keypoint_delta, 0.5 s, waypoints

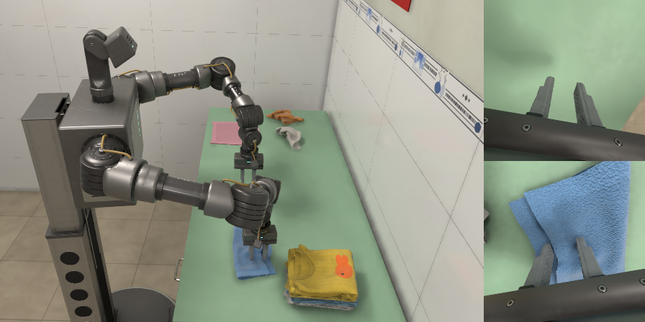R 88 1040 1051, 0 100 0, -99 0 -11, 34. L 53 947 1365, 0 100 0, -100 0 1, 30. Base. Camera 1838, 2 53 85, 100 -3 0

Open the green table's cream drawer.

R481449499504500500495500500 L500500500 B500500499
